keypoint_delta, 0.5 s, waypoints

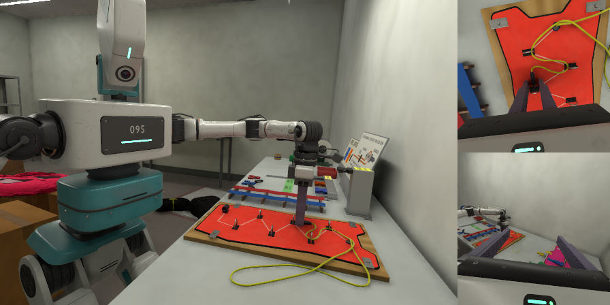R -314 -47 268, 97 12 20, 20 3 -98, 128. L 224 300 711, 0 100 0, -30 0 -95, 27. Base. Camera 1131, 1 16 99, 100 -5 0

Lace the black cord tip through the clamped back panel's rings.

L528500492499500499499500499
